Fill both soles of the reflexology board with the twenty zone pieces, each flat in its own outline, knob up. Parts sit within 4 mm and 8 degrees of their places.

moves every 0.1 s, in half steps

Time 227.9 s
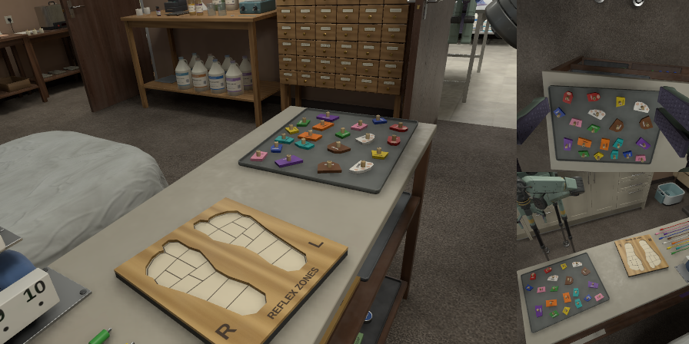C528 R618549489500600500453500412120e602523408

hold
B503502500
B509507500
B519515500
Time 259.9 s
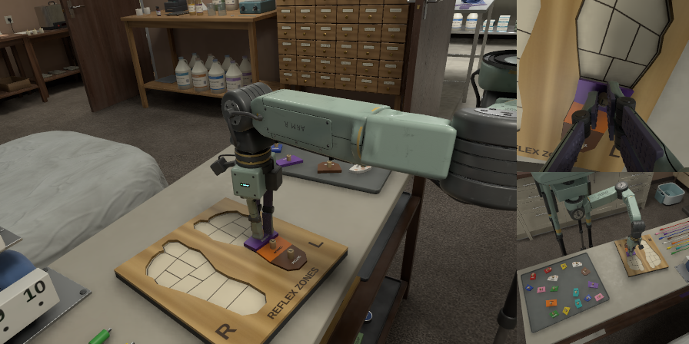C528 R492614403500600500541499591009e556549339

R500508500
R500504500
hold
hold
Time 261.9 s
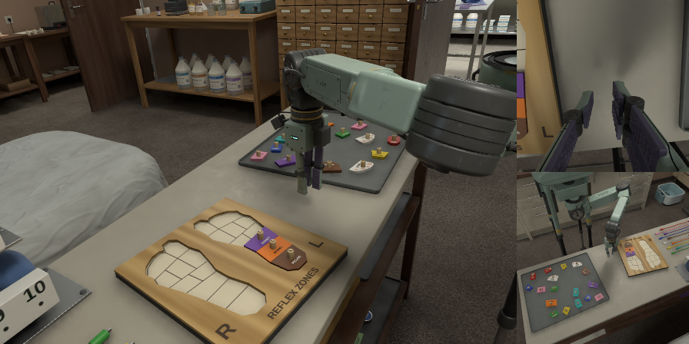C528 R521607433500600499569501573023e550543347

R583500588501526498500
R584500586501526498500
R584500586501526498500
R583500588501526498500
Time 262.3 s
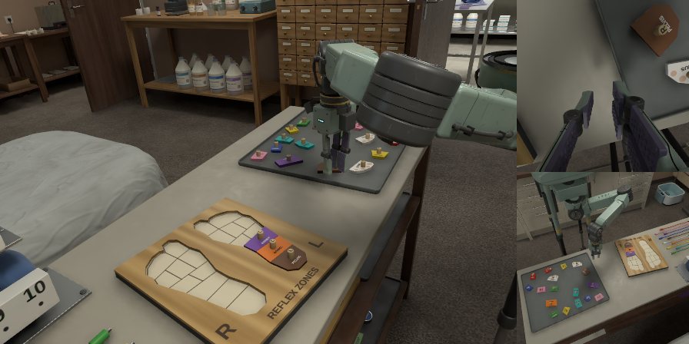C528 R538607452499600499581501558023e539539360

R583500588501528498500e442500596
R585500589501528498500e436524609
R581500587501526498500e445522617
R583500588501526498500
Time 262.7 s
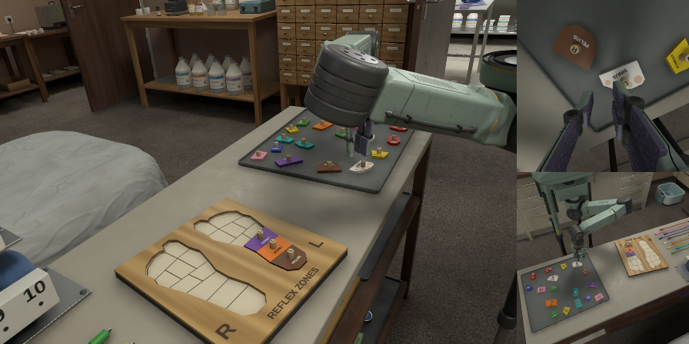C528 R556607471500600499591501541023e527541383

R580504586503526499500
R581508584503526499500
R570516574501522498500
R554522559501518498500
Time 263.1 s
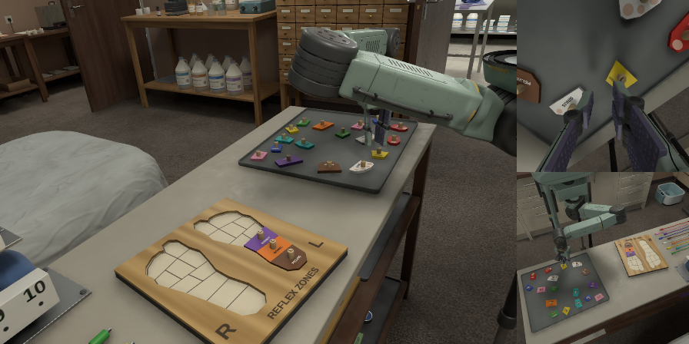C528 R572609488500600499597500524023e523539410

R536524539501512498500
R520518523502506501500
R508508510502502501500
hold
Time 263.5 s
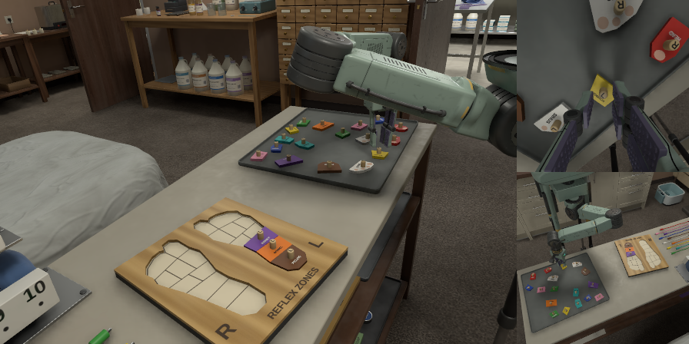C528 R576612492499600500598501520023e523539420

hold
hold
hold
R500506500
R500512500
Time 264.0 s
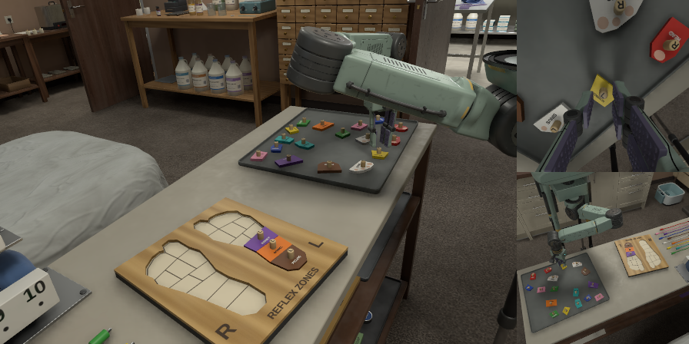C528 R576613492500600500598500520023e523540420

R500518500
R500522500
R500518500
R500512500501500498476
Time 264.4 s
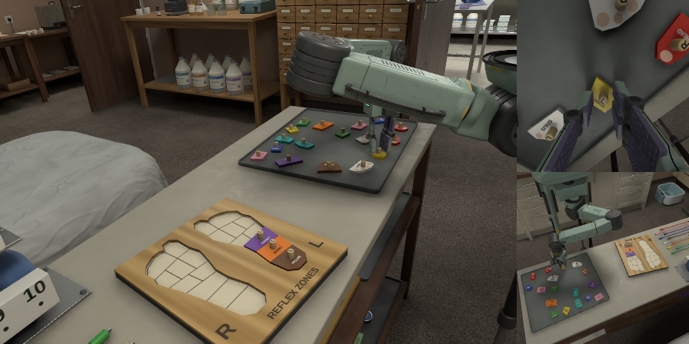C528 R576617492500600500598500520023e522541421

hold
R498502499500500500500
hold
R500500500
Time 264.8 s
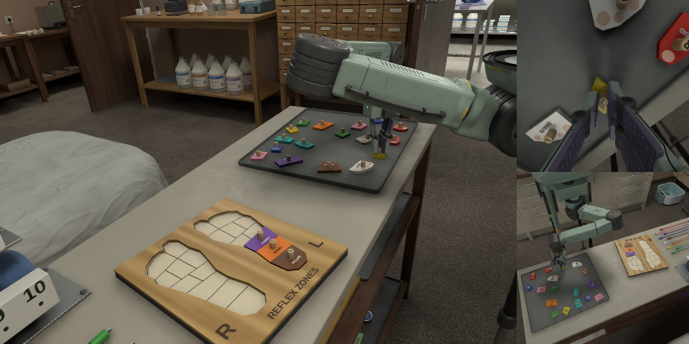C528 R576618492500600500598500520010e522542421

hold
R500498500
R500490500
R498478499
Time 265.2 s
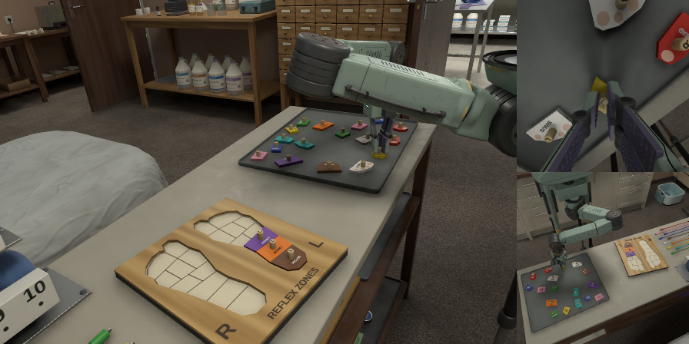C528 R576617492500600500598500520009e522541420

R490456490500496500500
R477442480500490500500
R457448461500482500500
R437466443498474499500e501496402
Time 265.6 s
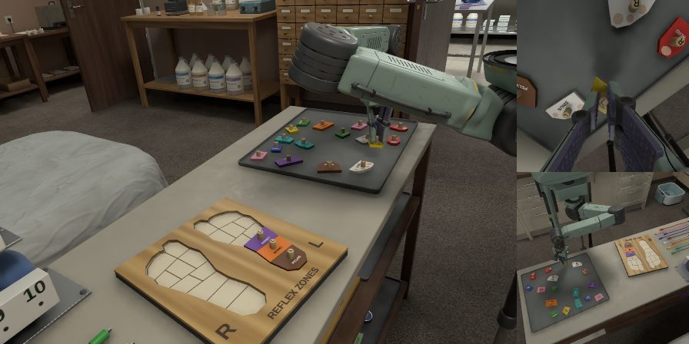C528 R571606488500600501596500527009e523537411

R423484428498468499500e507506384
R413496419500464500500e517514376
R408500415499462502500
R409502416497462501500
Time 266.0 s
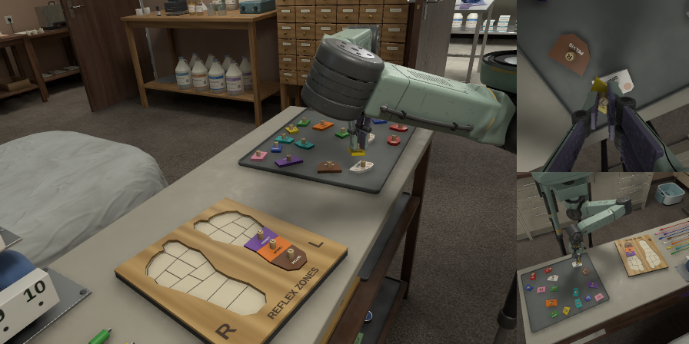C528 R553604471500600501586499551009e527540384

R409502416497462501500
R408500415499462502500
R408500415499462502500
R409500416499462502500
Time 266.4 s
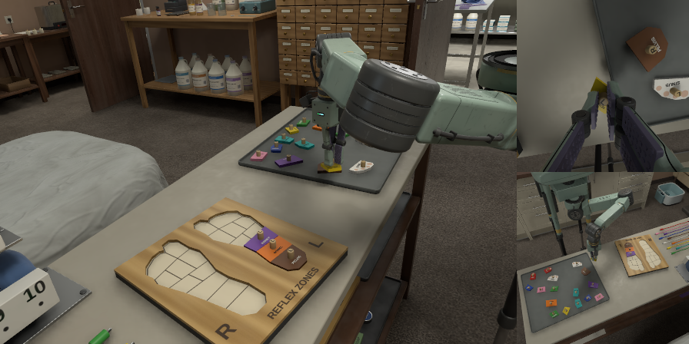C528 R533604452500600500569499573009e537542362

R408500418499462502500
R408500418499462502500
R406500414499462502500
R406500414500462500500
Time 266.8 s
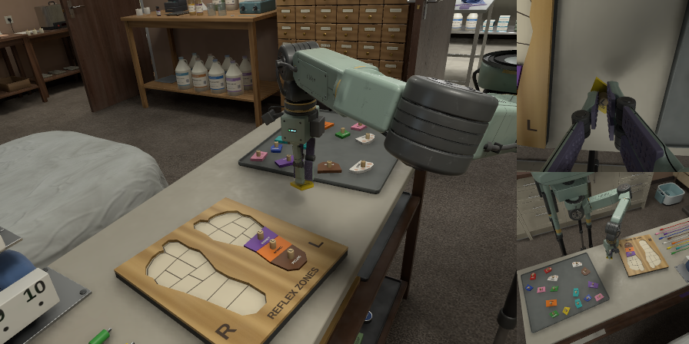C528 R514604434500600500545500589009e546544349

R410500419500462500500
R406502417499460502500e515512481
R409502416499462502500
R415504423499466502500
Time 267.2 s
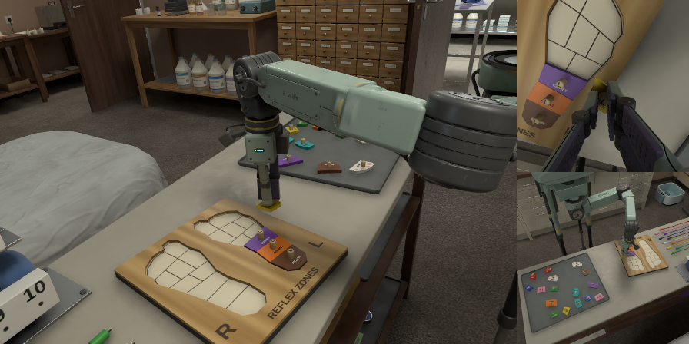C528 R495605416501600501518499598009e551547345

R426510435499470502500
R443516452499476502500
R464514471499486502500
R482508488499494502500
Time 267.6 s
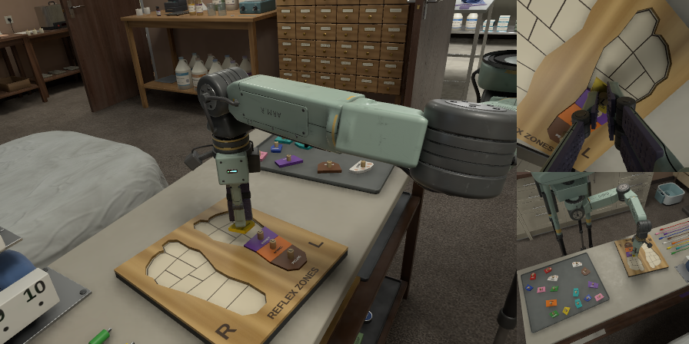C528 R482607404501600501500499600009e550548344

R495504497
hold
hold
hold
R501508503
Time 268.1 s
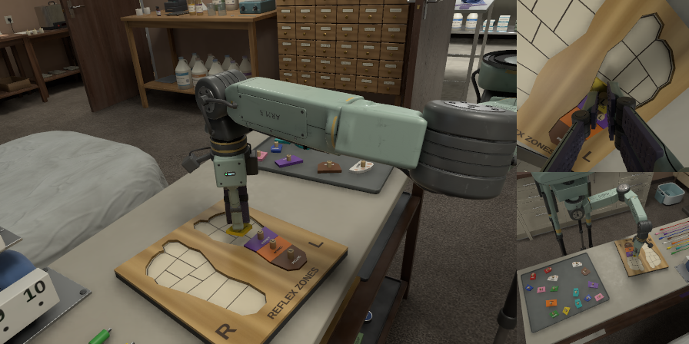C528 R482608403500600500500500600009e550548344

R501518503
R499524502500502500500
R500524500
R500520500
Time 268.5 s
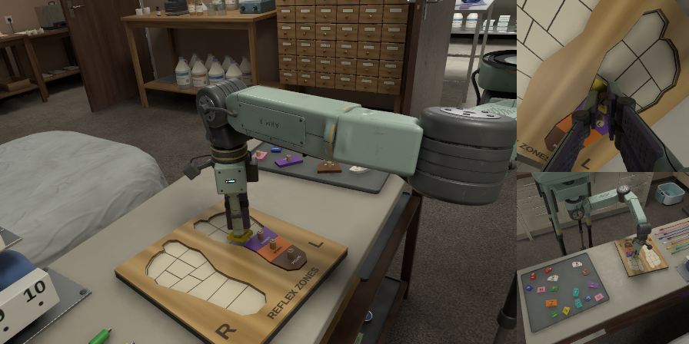C528 R482612404500600500501500600009e550551344

R500516500
R500512500
R500508500
R500504500
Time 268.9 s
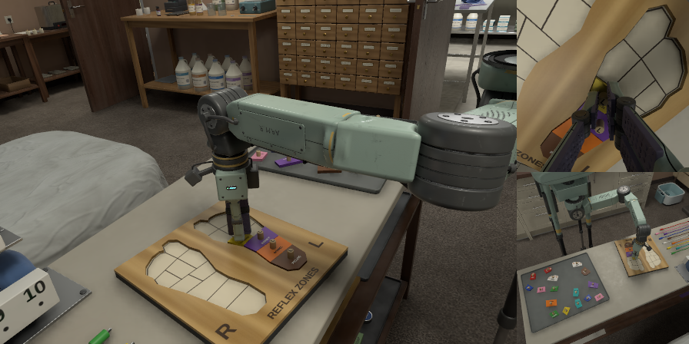C528 R482615404500600500501500600009e549552344

hold
hold
R500502500500500500510
hold
hold
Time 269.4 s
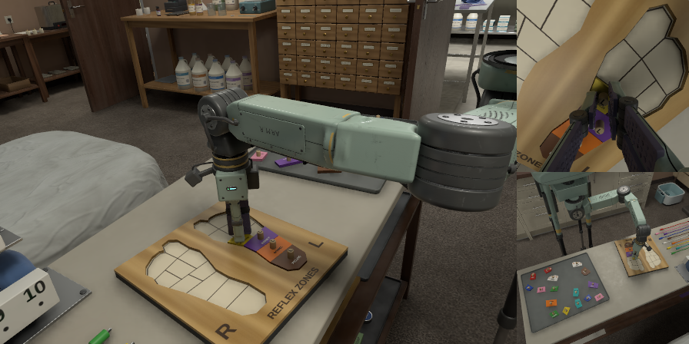C528 R482615404500600500501500600013e549552344

hold
hold
hold
R500494500
R500486500
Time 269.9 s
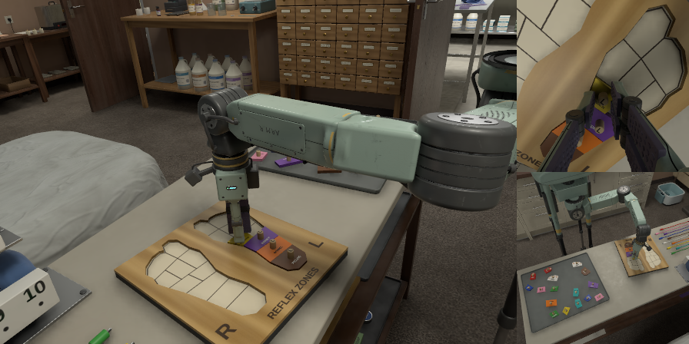C528 R482614404500600500501500600020e549552344

R504474505500500500504
R512462515500502500500
R522464535500506500500
R534478557500510500500
